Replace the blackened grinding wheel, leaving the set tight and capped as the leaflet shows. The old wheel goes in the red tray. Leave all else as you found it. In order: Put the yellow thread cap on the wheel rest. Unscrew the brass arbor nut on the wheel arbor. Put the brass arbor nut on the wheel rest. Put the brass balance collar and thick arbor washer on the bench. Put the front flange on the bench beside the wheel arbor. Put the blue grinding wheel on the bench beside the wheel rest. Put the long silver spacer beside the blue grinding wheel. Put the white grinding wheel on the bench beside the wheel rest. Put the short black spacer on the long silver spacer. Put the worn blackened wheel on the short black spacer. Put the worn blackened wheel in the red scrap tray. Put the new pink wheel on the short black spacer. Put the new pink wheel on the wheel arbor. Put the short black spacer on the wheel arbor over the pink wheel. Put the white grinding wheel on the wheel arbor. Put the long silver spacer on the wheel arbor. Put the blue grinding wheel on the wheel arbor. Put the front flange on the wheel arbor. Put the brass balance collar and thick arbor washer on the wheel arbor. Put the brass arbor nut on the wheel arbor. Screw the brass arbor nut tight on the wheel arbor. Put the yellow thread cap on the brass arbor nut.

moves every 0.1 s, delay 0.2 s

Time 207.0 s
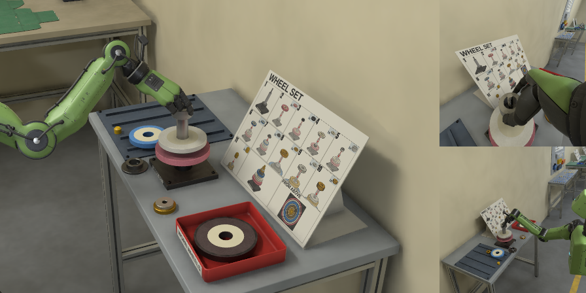C530 R478683616538583540573500431033t515514624i515579626m506545563r490543556e393686577

hold
R499507500
R499515500
R500523500
R500525500500499500500
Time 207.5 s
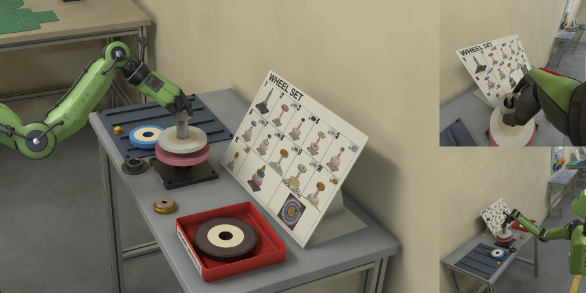C530 R478684616538583540573500431033t515514624i515579626m506545563r490543556e392687577

R499524500
R499521500
R500516500500499500500
R500510500
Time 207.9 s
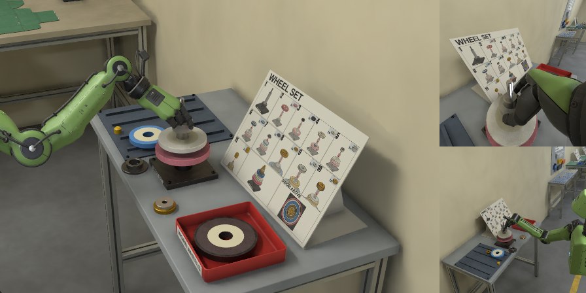C530 R478694616538583540573500432033t515514624i515579626m506545563r490543556e389691574

R499505500
R499501500
hold
hold
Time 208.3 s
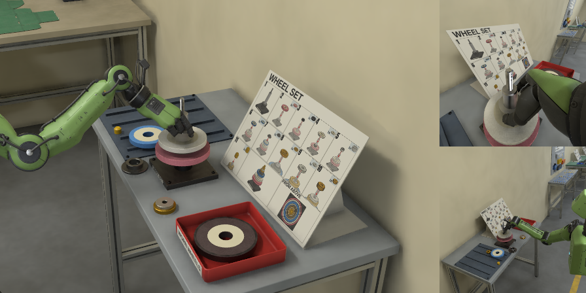C530 R478699616537583541574500432033t515514624i515579626m506545563r490543556e388693573

Rt501511499i501489499
Rt501500500i500499500
Rt500499500i500501500
Rt500497500i500503500
Rt500497500i500503500
R500500500t500493500i500508500m500499503r500499502
Rt500493500i500508500m500500506r500499505
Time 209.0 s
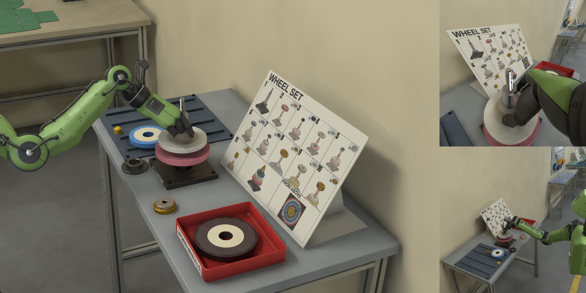C530 R478699616537583541574500432037t515511624i515582626m506545563r490543556e388693573

Rm500498507r500498506
Rm500500506r500498506
Rm500500505r500499505
R500494500
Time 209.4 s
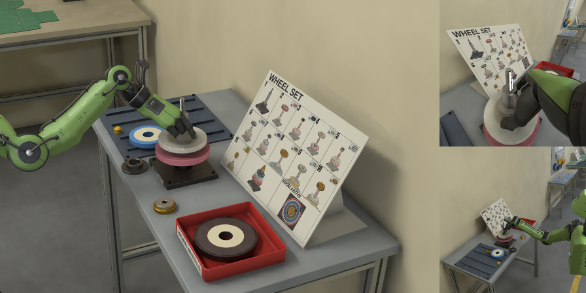C530 R478699616537583541574500432047t515504624i514590626m506543569r490541561e388693573

R500485500m500500502
R500474500500501500500m500500501r500500501
R499466500m500500501
R499461500
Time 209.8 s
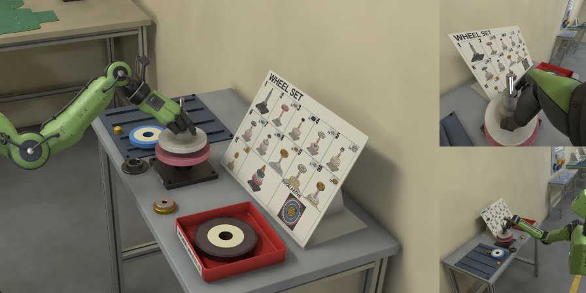C530 R478695616537583540573500432048t515504624i514590626m506543573r490540565e388692574

R500460500
R500461500
R500461500500499500500
R497466508501496498500
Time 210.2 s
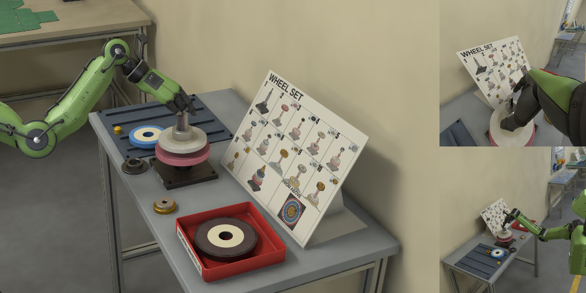C530 R478680616538583540573500432048t515504624i515590626m506544574r490540566e393686577

R492476522501492496500
R485492537502489494500
R479508546504487492500
R473520549505486492500
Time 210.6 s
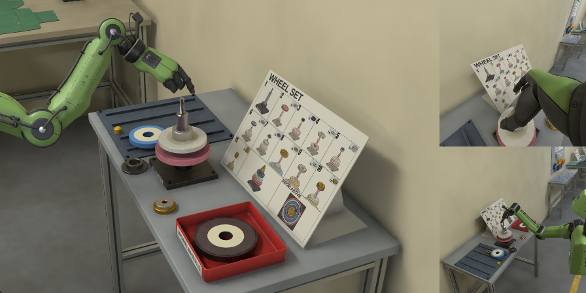C530 R476668621538582544578498437048t515504624i515590626m506544574r490540566e396680582

R469524549506486492500
R467528545507486493500
R466534540508487494500
R469542532507488495500
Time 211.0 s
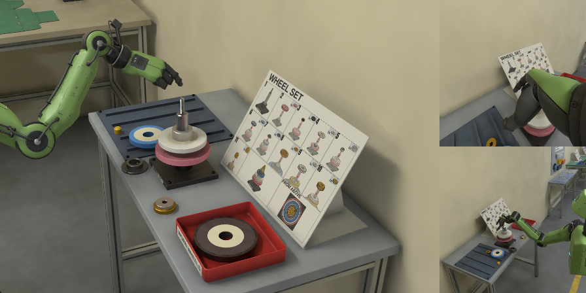C530 R465675641537574557588492453048t515504624i515590626m506544574r490540566e388691586

R474550524506490496500
R481555516505492498500
R488555510503494499500
R494548505501496500500
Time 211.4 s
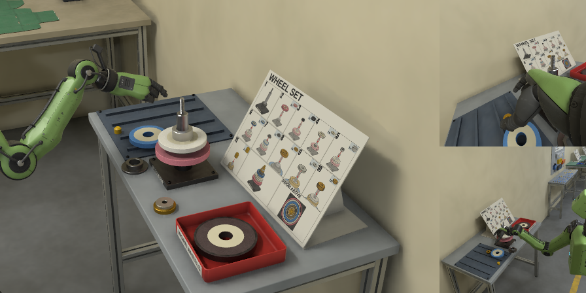C530 R453693653531566569594490467048t515504624i515590626m506544574r490540566e375706584

R498536502501497500500
R499521500
R500509500
hold
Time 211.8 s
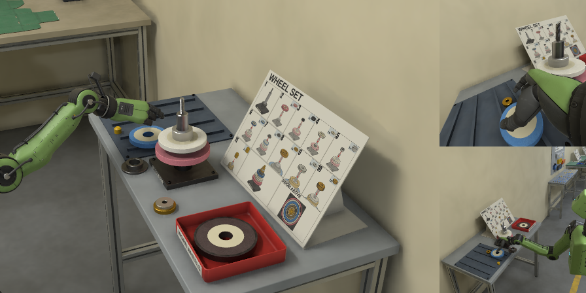C530 R451711655528564572595490472048t515504624i515590626m506544574r490540566e366713580

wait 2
Rt500499500i501502499m500500501
Rt500490500i502513497m499503511r500500506
Rt497475494i504527490m498527534r498509529
Rt498468488i505532486m498565538r497547548
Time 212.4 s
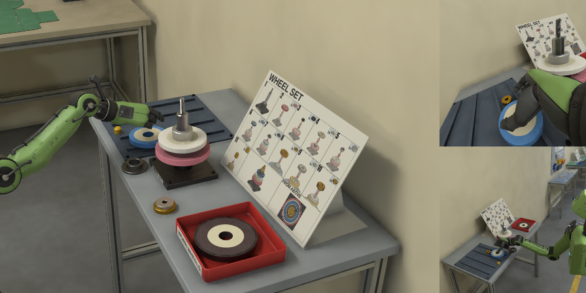C530 R451712655528564572596490472049t515503624i515590625m506544574r490540566e365713579

Rt500471483i505526485m499579521r496581534
Rt502483486i503515490m500557501r496574511
Rt501493493m500526493r502542493
Rt501498497m500510495r502517492
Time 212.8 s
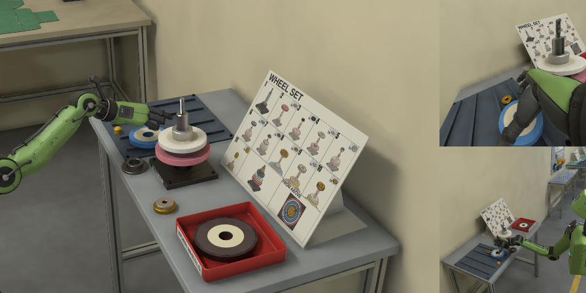C530 R451712655528564572596490472096t514471614i520624612m504601617r485582616e365713579

Rr502510494
R499504500t500506506i500491508m500495506r501499503
R499513500500499500500t500509508i500496503m500498502r500496504
R500521500t500505504i500496502m500498501r500494505
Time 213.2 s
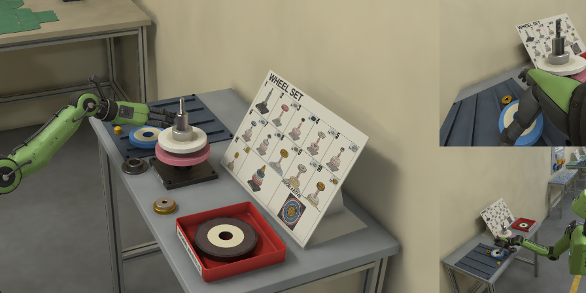C530 R451712655528564572596490472096t515464606i521630607m504629609r487628606e365713579

R500525500500498500500t500502501i500494504m500494504r500495504
R500523500t500501501i500496504m500495504r500495504
R500519500
R500511500500499500500t500502502i500497502m500497503
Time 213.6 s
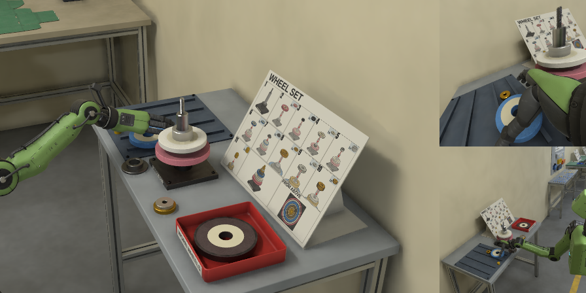C530 R451719656526564572596490474096t515470612i521624612m504625612r487623611e363714578

Rt500502501i500498501m500498502
Rt500503501
Rt500503501i500497502m500498501
Rt500509504i500493503m500496501
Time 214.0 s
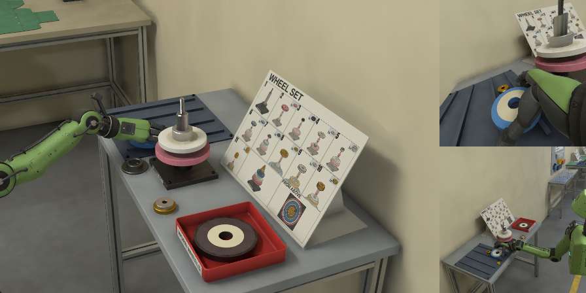C530 R451725656525564572596490475096t515473615i521619616m504620617r487619614e361715578

R500500500t500503503i500492505m500491506r500491505
Rt500509506i500490506m500489507r500488507
Rt500507505i500492506m500489506r500488506
Rt500508504i500490504m500493502r500489503
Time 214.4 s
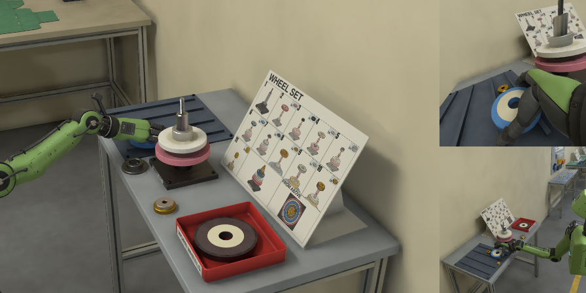C530 R451725656525564572596490475096t515480618i521612620m504614621r487615617e361715578

R500500500t500503501i500495502m500501499r500496501
Ri500495501r500503500
Rt500514504i500499500m500496501r500496501
Rt500524506i500493502m500491502
